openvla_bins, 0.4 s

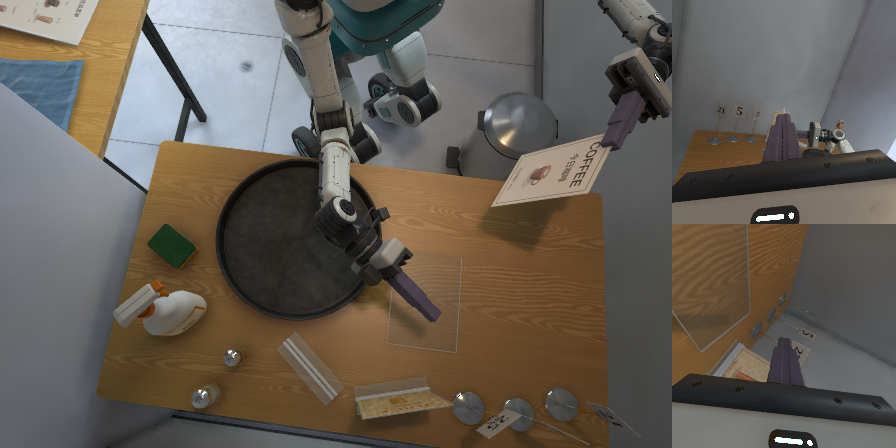R 182 169 819, 71 70 11, 39 -26 -88, 0. L 469 -139 733, -56 76 -32, -71 -64 -28, 0. Camera 978, 0 -26 -97

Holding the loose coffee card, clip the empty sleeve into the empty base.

135 128 160 164 85 110 0 125 129 85 104 178 132 0
